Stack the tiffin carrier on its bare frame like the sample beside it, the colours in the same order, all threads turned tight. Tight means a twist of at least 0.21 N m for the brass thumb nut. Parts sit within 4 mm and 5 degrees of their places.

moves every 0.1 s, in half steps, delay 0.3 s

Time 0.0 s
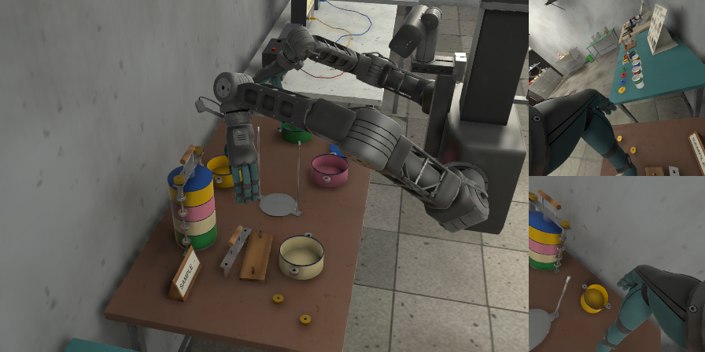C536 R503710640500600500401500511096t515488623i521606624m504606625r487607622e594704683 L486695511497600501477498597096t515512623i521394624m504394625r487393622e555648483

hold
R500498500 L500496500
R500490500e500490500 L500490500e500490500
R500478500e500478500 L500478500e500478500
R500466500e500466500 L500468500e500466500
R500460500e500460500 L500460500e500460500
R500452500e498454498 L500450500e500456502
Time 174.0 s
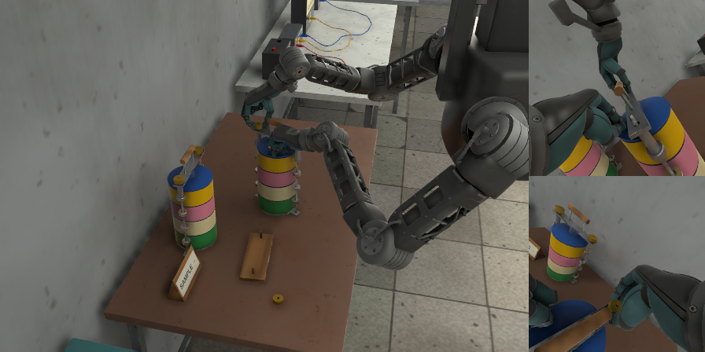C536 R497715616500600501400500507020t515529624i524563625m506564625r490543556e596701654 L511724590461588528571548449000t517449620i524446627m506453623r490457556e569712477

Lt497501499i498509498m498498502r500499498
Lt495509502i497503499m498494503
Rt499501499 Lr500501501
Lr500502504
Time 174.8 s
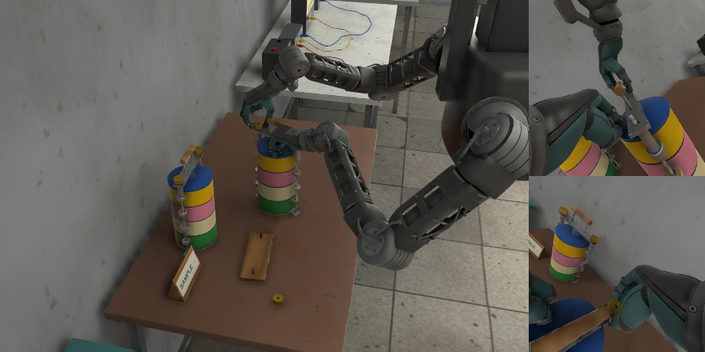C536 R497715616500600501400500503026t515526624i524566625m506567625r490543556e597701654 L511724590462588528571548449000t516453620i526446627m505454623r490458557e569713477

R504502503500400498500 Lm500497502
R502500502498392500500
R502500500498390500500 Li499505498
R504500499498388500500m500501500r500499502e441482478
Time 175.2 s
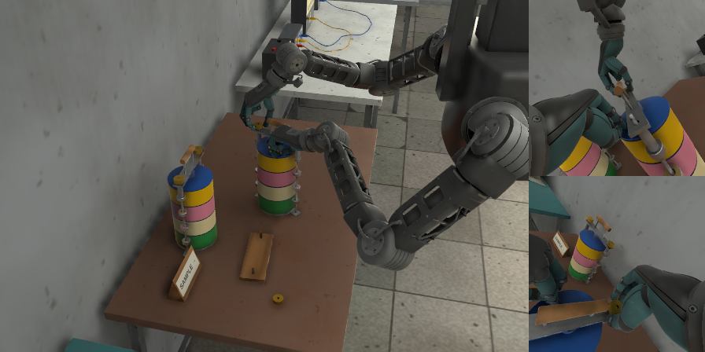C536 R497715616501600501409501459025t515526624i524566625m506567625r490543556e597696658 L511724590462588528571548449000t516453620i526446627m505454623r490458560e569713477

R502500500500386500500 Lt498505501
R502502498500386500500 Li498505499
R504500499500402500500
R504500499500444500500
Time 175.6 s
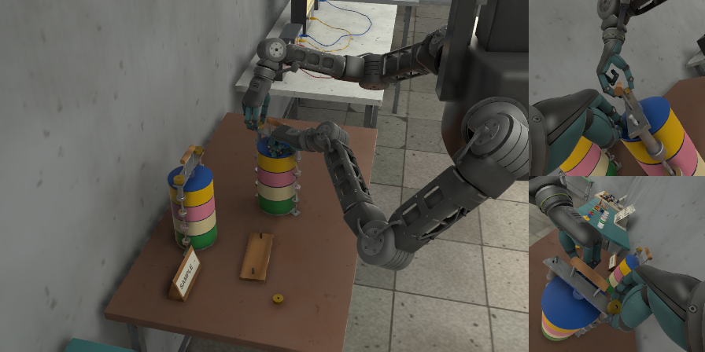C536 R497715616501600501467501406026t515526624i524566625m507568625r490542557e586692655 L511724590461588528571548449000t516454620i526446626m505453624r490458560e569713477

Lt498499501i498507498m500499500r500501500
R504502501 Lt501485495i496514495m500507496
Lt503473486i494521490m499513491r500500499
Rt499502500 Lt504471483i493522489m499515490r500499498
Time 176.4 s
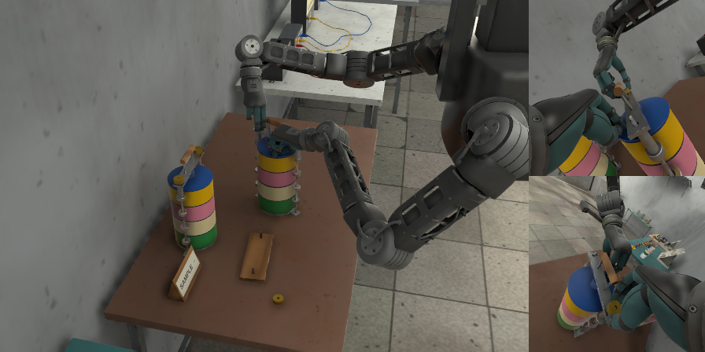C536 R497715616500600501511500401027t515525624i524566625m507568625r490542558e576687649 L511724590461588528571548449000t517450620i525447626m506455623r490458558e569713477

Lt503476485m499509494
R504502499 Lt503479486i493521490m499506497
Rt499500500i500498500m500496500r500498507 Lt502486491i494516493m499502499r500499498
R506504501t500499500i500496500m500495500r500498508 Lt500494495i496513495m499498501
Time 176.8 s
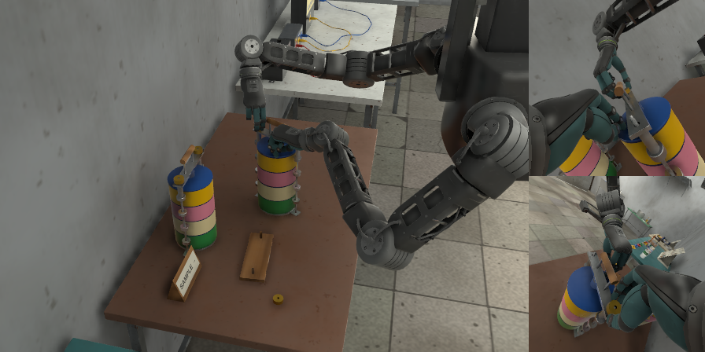C536 R497715616500600501511501401027t515526624i524566625m507568625r490542558e576687649 L510724590461588528571548449000t516446619i526447626m505460619r490457556e569713477

R506504503498502498500m500495500 L504532499t499501499i499509497m500494503r500499498
Ri500496500m500495500 Lt498508502i501505499m500490506r500499498
R504502503500502500500i500496500m500495500 Lt498510503i500504499m499490506r500500501
Ri500501500m500499499 Lr500501503
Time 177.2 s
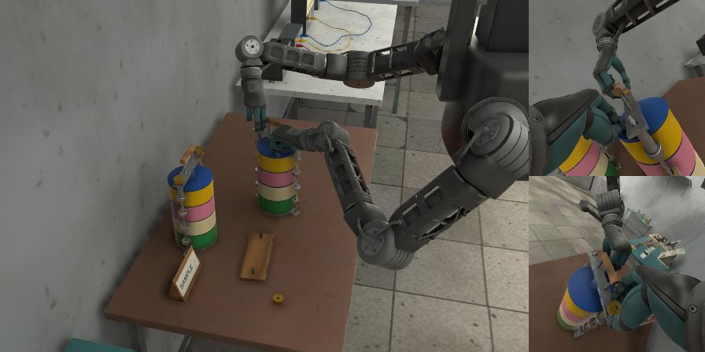C536 R497715616500600500511500401024t514524624i524563625m507564625r490540565e576687649 L511724590462588528571548449000t516448618i525446627m505460618r490456554e569713477

R504502503500506500500t501508499i499498499m500497498r500500499 Lt497508502i499504499r500502505
R503502505500540500500t502515497i499495498m499494497r500500497 Lr500502504
R503502505502586498500t502517496i499493498m499492497 Lr500501503
R504502503500610498500i499493498r500500497
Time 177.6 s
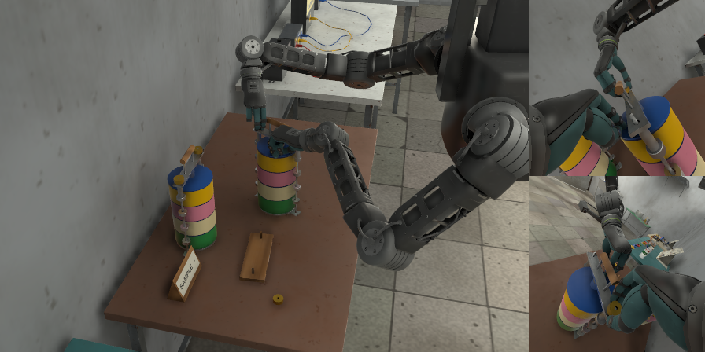C536 R497715616500600500509500400023t515525624i524562625m507563625r490540566e577688650 L511724590462588528571548449000t516453620i526446627m504455622r490457557e569713477

R504502503500616500500i499491497m500490496r500500497 Lr500500501
R504502501500614500500e567536514 Lr500500501
R504502501500614500500r500500497e548544492 Li499504499
R504502501500616500500t502515496i498492498r500501497
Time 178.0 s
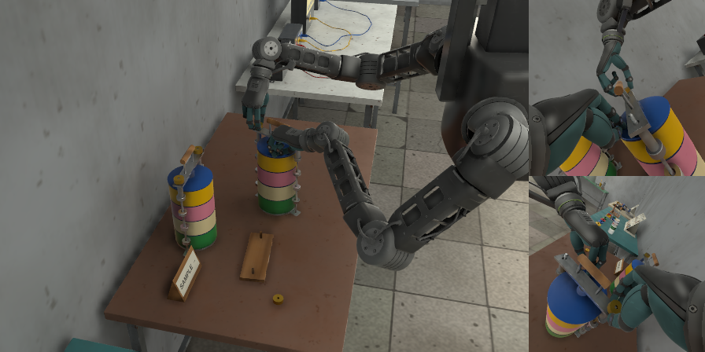C536 R497715616501600501442501419020t515527624i524562625m506563625r490540562e591693657 L511724590462588528571548449000t516453619i526446627m504454622r490458560e569713477

R504502501502618500500e507534471
R504500501500590502500
R504500501500544502500r500501498 Li498505499
hold
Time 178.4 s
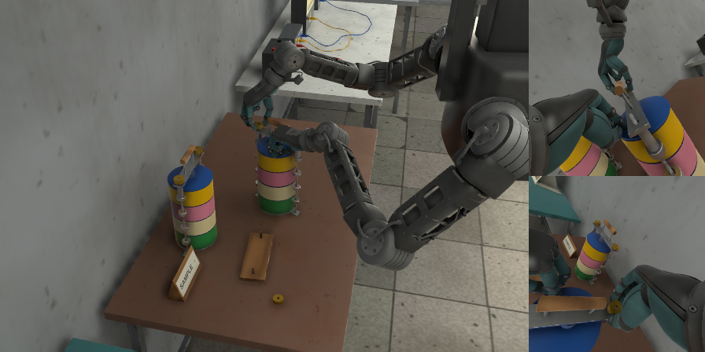C536 R497715616501600500401501489020t514527624i524561625m507563625r490541558e597701654 L511724590462588528571548449000t516454620i526446627m504453623r490458560e569713477

L506532501
Rr500501499 Li498506498
R504502501500496498500t501507499i499496499m500495499r500501500 Lt499496499i497510497m500502499
R506502501500490498500t500499500i500501500m500501500r500500501 Lt501482492i495517493m501510495
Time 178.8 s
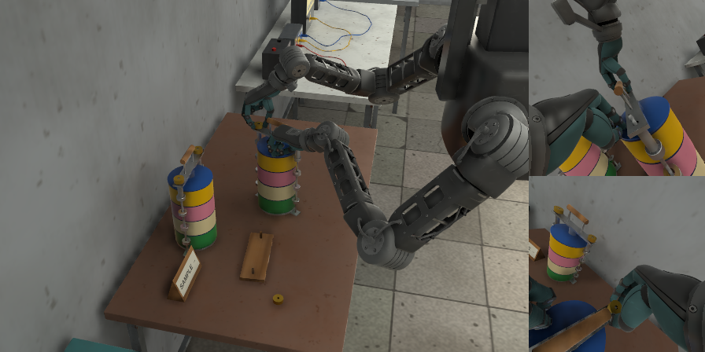C536 R497715616500600500400500508020t514527624i524561625m507563625r490542556e597703652 L511724590462588528571548449000t516455620i525445627m504452624r490458560e570712477

R506502501500460498500t500498500i500502500m500502500r500499501 Lt504470483i493524488m499515490r500500499
R506504499500420498500t500497500i500503500m500503500 Lr500499497
R506502499500394500500 Lt503477486i493523489m499510493
R504502499500388500500t500501500 Lm499506497r500499497
R502502498498386500500m500500499e456478494
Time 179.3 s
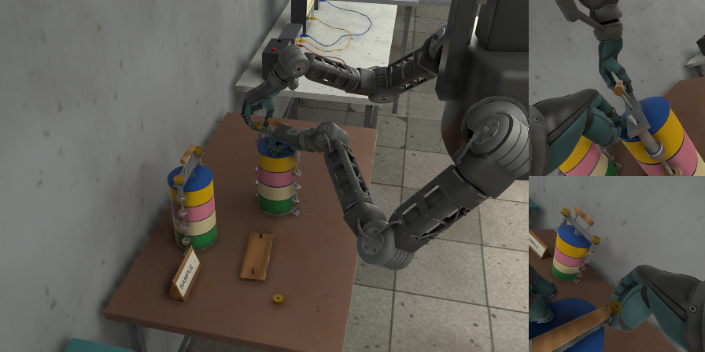C536 R497715616501600500401501487024t514525624i524564626m507565626r490542557e598700655 L511724590461588529571548449000t516447618i525446627m505459620r490458560e570712477

R502502498498386500500 Lt504478487i493524488
R502500498498384500500i500503500m500502500r500499502 Lt503481488i494522490m499504498r500499498
R504500499500382500500r500499503 Lt501488493i495518493m500501500r500499498
R504500499498408502500r500499505 Lt500496497i496513495m499497501r500499498
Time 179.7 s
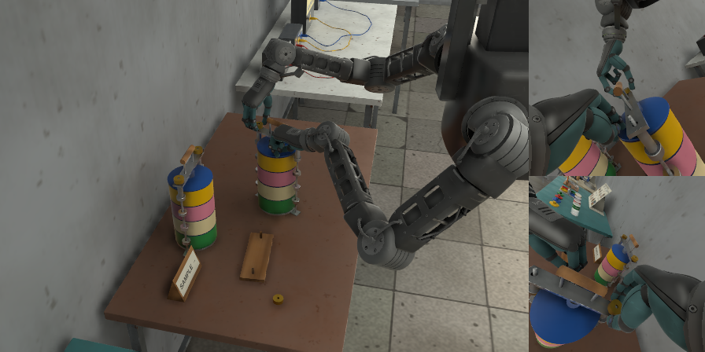C536 R497716617501600501441501419026t514525624i524565626m507566625r490542557e589694655 L511724590461588529571548449000t516446618i524446627m505461618r490457556e569713477

R504500499498454500500 Lt499504501i498509497m499493503r500499498
Rt500501500 Lt498511504i499505499m500490505
R504502499502498500500 Lr500501502
Lt498510503r500501504
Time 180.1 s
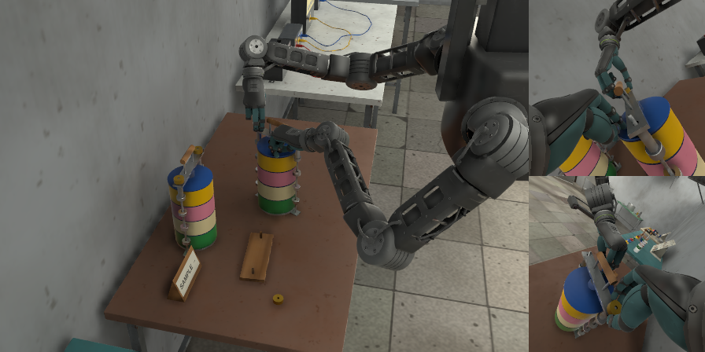C536 R497715616500600499509499400029t514525624i524568626m507568626r490540561e576688649 L511724590461588528571548449000t516446618i526446627m505459619r490456554e570713477

Lr500502505
R502502502t501501500i500494500m499494500r500500504 Lr500501504
R503504505502502500500
Ri500494500m500494500
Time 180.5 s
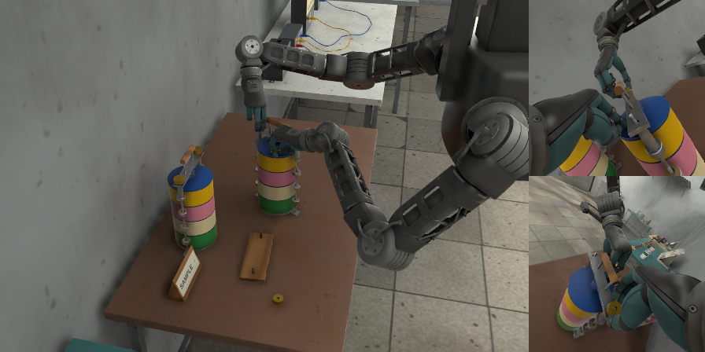C536 R498715616500600500512500401029t514524624i524568626m507568626r490540562e576688649 L511724590461588528571548449000t517451619i526445627m505456621r490457556e570713477

R504502503500502498500i500494500m500494500 Lr500501501
R502502502500502498500t500505499i499497499m500498499
R504502503500502500500t501512498i499495498m500495497r500500498
R503502505500528500500t501518496i498492497m500493496r500500497
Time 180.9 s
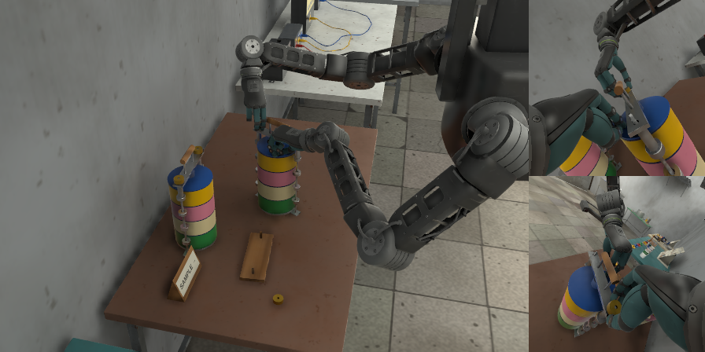C536 R497715616500600501511501401023t515525624i524563626m506563626r490540566e576688649 L511724590461588528571548449000t517453620i526445627m505454622r490458559e570713477

R503502505502574500500t502517495i499491497m500492496 Li498506498m499496502
R503502505502606500500t502517495i498489497m499490496r500500497 Lt499491496i496513495m499503498
R504502503500616500500r500500497 Lt502478488i494520491m499509494
R504500503500616502500e572528527 Lt503472484i492524489m499513492r500499498
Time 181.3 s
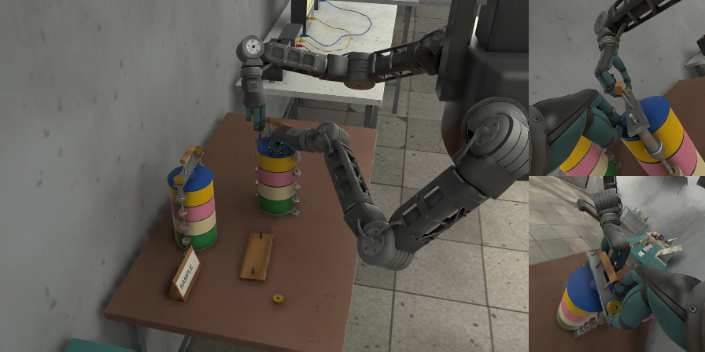C536 R497715616500600500503500400020t514527624i524562626m507562625r490540564e578689650 L511724590462588528571548449000t517454620i526445627m505453622r490459560e570713477

R504502503500616502500r500500497 Li495525488
R504502503500614502500 Li499526488r500499497
R504502503500614500500 Lm498507496
R504500501500602500500r500501498 Lt502476485i494525488r500499498
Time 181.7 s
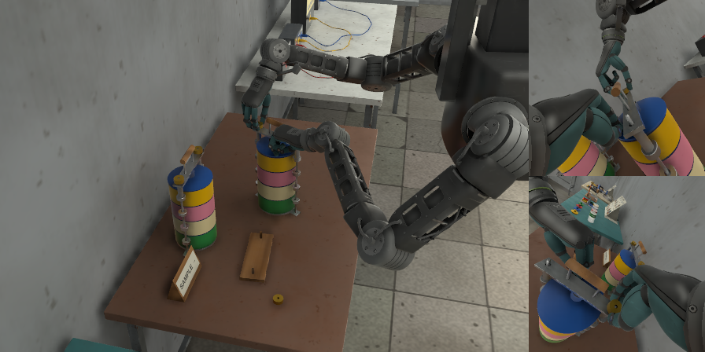C536 R497716617501600501423502436019t514528624i524563626m506562625r490540560e596696658 L511724590461588528571548449000t518450619i522444627m507456621r490458559e570713477

R504500501500560502500 Lt503475485m499507496
Lt502480488i495523490m499505498r500499498
R504500501500502500500t503517495r500501499 Lt500488493i497519493m499501500r500499498
Lt499496497i498514495m499498502r500499498
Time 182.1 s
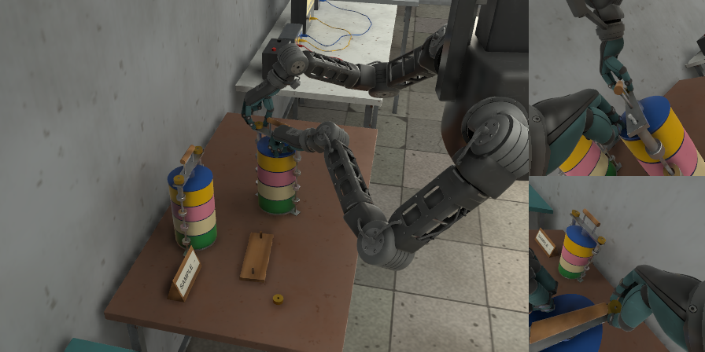C536 R497715617501600501400501506019t514527624i524562626m506561625r490541558e597701654 L511724590461588528571548449000t517448619i524444627m505459619r490457556e570713477

Rt502511498i499493498m500494498 Lt498505501i497509497m500494504r500499498
R506500501500494498500t501503500i500499500m500499500 Lt499515505i496502499m501492505
R504502501500476498500t500499500i500502500m500502500r500499501 Lt499513505r500501502
R504502499500434498500t500497500i500504500m500504500e511486520 Lt498513504r500502504
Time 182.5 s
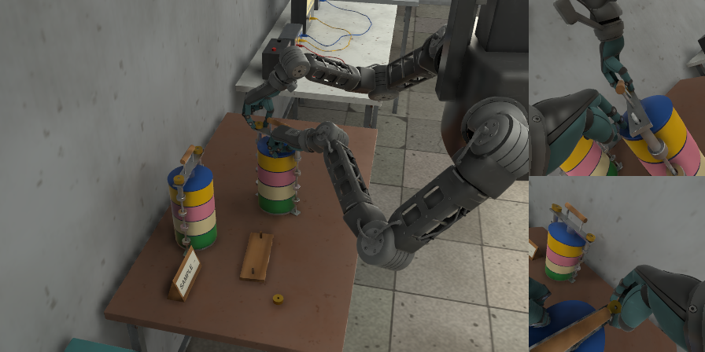C536 R497715617500600501400500509019t514527624i523561626m506561625r490542556e597701654 L510724590461588528571548449000t515444617i527448626m504459620r490456554e569713477

R506504501500400498500t499496499i500504499m500504499 Li499504499m500493504r500502505
R504502501500388500500t500498500i500503500 Lr500501504
R502500500498388500500t500501500m500501500 Lt497512504i499503499
R502500500498386500500i500503500m500502500r500500503 Li499503499
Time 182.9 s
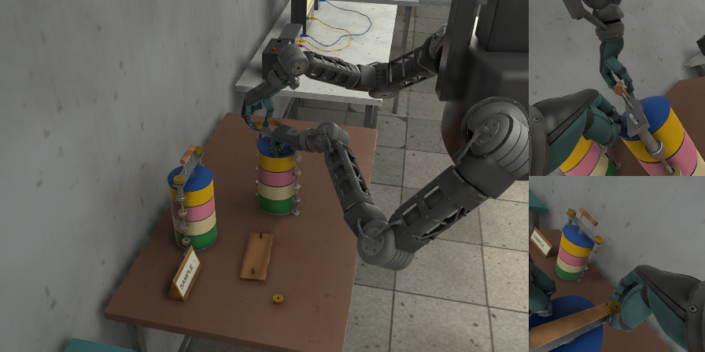C536 R497716617501600501403501477025t514525624i524565626m506565626r490541557e598698658 L511724590461588528571548449000t517446617i526445627m505458621r490458557e570713477

R502500500498384500500i500502499m500502500r500499505 Lt496512504i500503499r500500501
R502500498500384500500i500501499r500499506
R503500496500394500500t501500500r500499505
R504500499500434500500r500500503 Lt496510503
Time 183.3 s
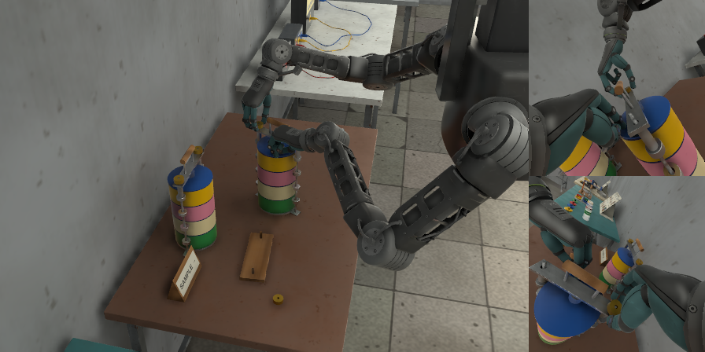C536 R497716617501600501451501413028t514525624i524568626m506567625r490541559e587692656 L511724590461588528571548449000t517448617i526445627m505459621r490458560e570713477

R504502501500476500500 Lm499492504
Rt500501500
Li498504499
Lt497504501
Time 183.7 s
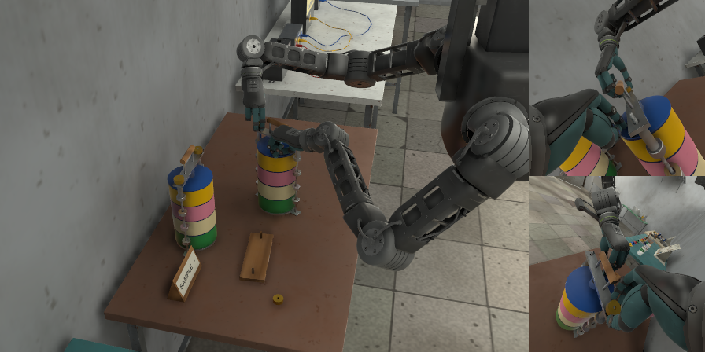C536 R497715617500600500510500400029t515524624i524569625m506568625r490540565e577687650 L511724590461588528571548449000t517452618i527446627m505457622r490458560e570713477

Li498505499
R504502503 Lt501487496i496512496m500507496
Lt503474488i494519491m500514491r500500499
Lt505469484i493522489m500516489r500500498
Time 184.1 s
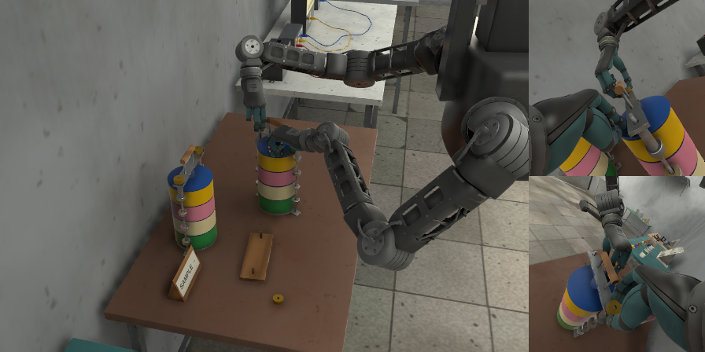C536 R497715617500600501510500401029t515525624i524569625m506568625r490540565e577687650 L511724590462588528571548449000t514457619i526446627m504451625r490458560e569713477

Rr500500501 Lt504474485i495522489r500499497
hold
Lt503476485r500499498
Rt500501500m500499500 Lt503476486
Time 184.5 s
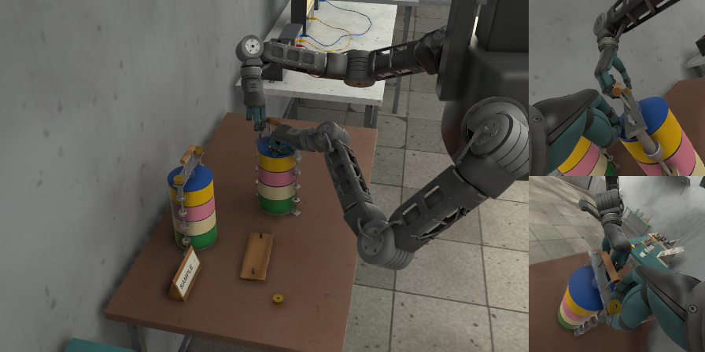C536 R497715617500600501510501400028t515525624i524569625m506568625r490540565e577687650 L511724591462588529571548448000t516450618i522446627m506452624r490458559e569713477

R504500501t500505500i500496500m500495500
Lt502479488i495521490m498513492r500499498
R506500501500502500500t500502500i500496500m500495500 Lt501487492i497517493m498510494
Rt500499500i500496500m500495500 Lt499495496i498512496m498506497r500499498
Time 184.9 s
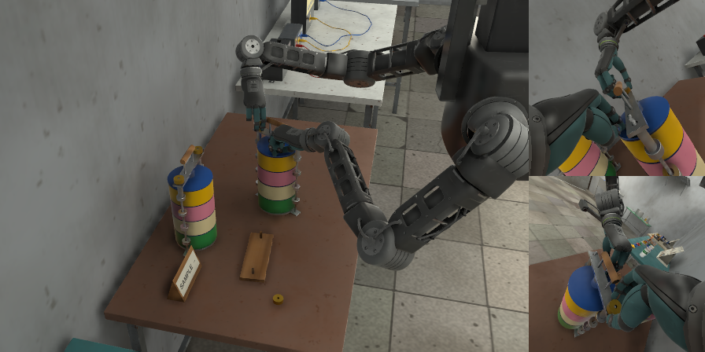C536 R497715617500600501510501400026t515526624i524568625m506567625r490540566e577687650 L511724590461588528571548449000t517448619i524446627m506452624r490457556e569713477

Ri500496500m501500500 Lt497503500i497507498m498502499r500499498
R504502501500502498500t500507499i500499500m500499499 Lt496509502i496502499m498498501
R504502503500532498500t501515497i499498499m500496498r500500498 L506532501r500501502
R504502503500578500500t502520494i499495498m500492497r500500497 Li499503499r500502504
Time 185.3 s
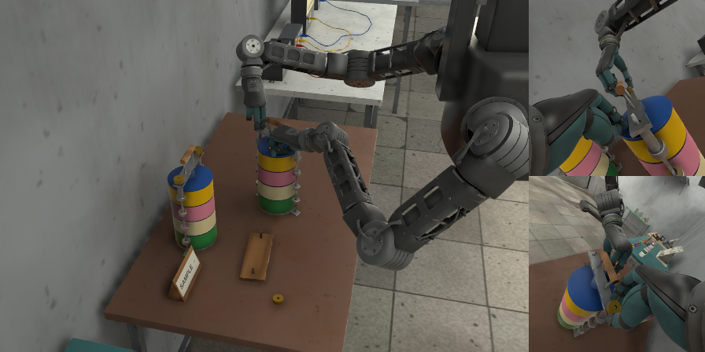C536 R498715617500600501509501400023t515526625i524564625m506563626r490540566e577687650 L511724590462588528571548449000t516450619i527447627m505453624r490456554e569713477

R506502501500608500500i499493498 Lm500498501r500502505
R506502501500616500500t503518494i499491497m499490496r500500497e581532534
R504500499500614502500t504517495r500500497e569538514 Li499504499r500501502
R504500501500614502500e550546492 Lr500500502
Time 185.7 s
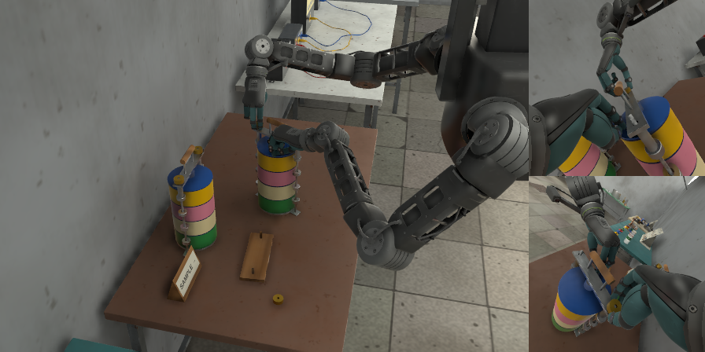C536 R498715617501600501462501407019t513530624i524564625m507563625r490540563e587691656 L511724590462588528571548449000t516453619i525446627m505452624r490458557e569713477

R504500501500616500500r500500497
R504500501500618500500 Lt498504502r500500501
R502500500500598502500t504517495r500501497 Li499505499
R502500500500554502500
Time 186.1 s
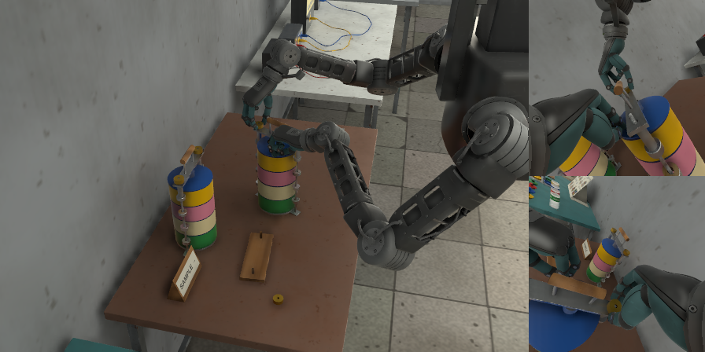C536 R498715618501600501406501466019t514530624i524564625m506563625r490540560e598699656 L511724590462588528571548448000t516454619i525446627m505452624r490458560e569713477

hold
Rr500501499 Lt499491497i496511496m500505497
Lt502477489i494518492m499512493r500500499
Lt503470483i493522489m499516489r500499498
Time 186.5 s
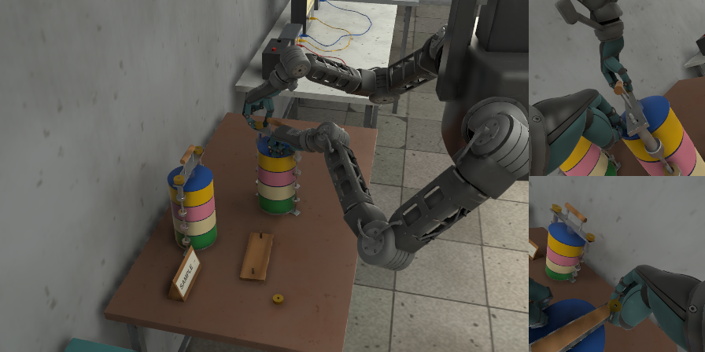C536 R498715618500600500400500510019t515530624i524564625m505562625r490541557e597703652 L511724590462588528571548449000t516455620i526446627m505452625r490459561e569713477

Rm500492497r500501499 Li494522489m498515490r500499497
R502498498 Lt502473484
Lr500499498
Lt503474484
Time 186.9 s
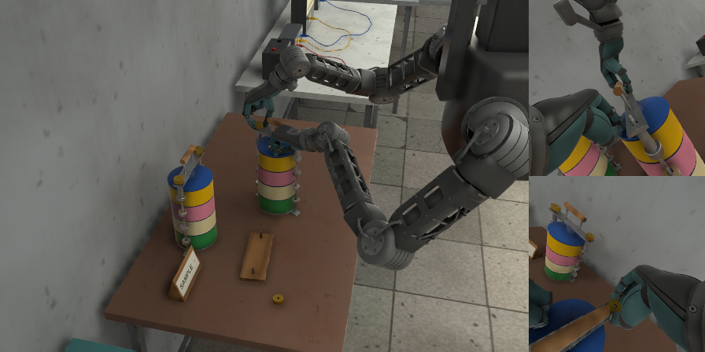C536 R498715618500600500400500510019t515530624i524564625m506562625r490542556e597703652 L511724590462588529571548449000t517450620i524447626m507453623r490458559e569713477

Lr500499499
Lt502480488i495520491m498511493r500499498
Rt502514496i498493498m500493497 Lt500487493i497515494m498507496
R502498498500494500500t501505499i499497499m500497499 Lt499495497i498511496m498504498r499499498
R502498498500484500500t500499500i500501500m500501500 Lt498504501i499506499m500499501r499499498
R502500498500448500500t500497500i501503500m500503500 Lt498510503i498503499m502495503r500500499
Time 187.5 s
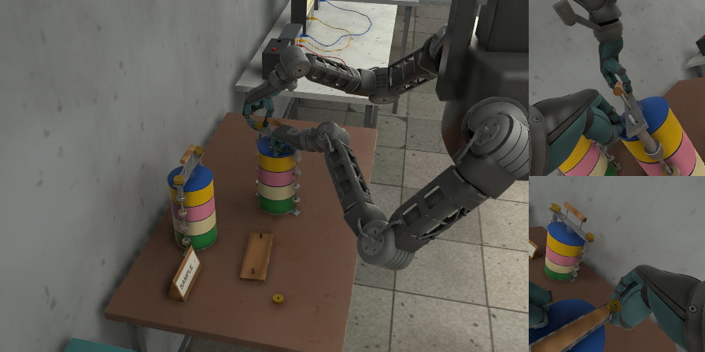C536 R498715618500600500400500510019t515530624i524564625m506562625r490543556e597703652 L511724590462588528571548449000t517449620i524446627m506453624r490456556e569713477

R502502498500410498500t500497500i501504500m500504500e504478523 Li499503499r500501502
R504502501500388498500i500503500 Lr500502504
R502500500500384500500i500499500 Lt497507502m500496502r500502505
R502500502498384500500i500499500m500502500r500500501
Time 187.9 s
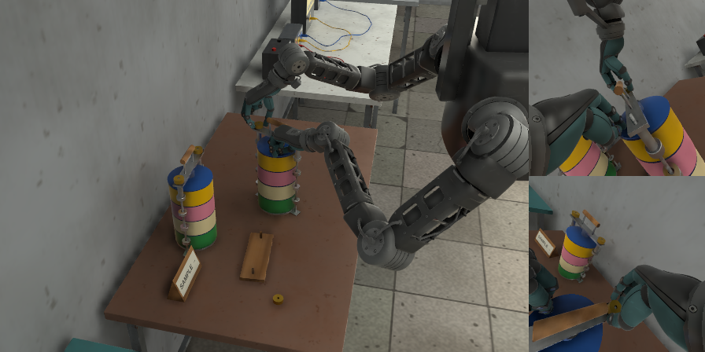C536 R498715617501600501404501473025t515526625i524567625m505566625r490543556e598700656 L511724590462588528571548449000t517451620i525446627m505455623r490456554e569713477

R502502500498384500500r500499502
R502502498498382500500r500499505 Lr500500501
R502500498500388500500i499501500m501501500r500498506 Lt498507502
R502498498500426500500r500499505
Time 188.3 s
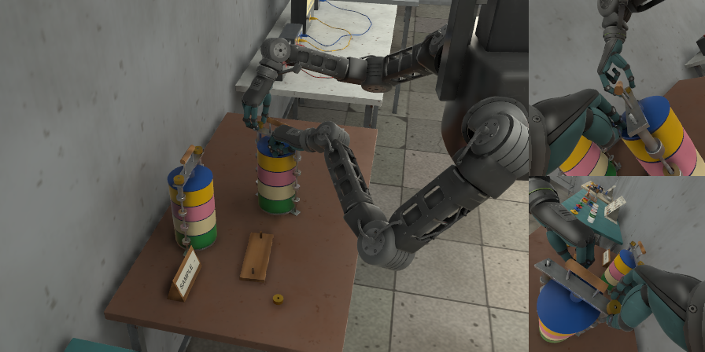C536 R497715617501600501447501415027t515525625i524567625m505567625r490543556e592695656 L511724590462588528571548449000t517452619i526446627m505455623r490458559e570713477

R504500501500470500500r500499503
Rr500500502
R504504501 Lm500496502
Rr500500502 Li498504499
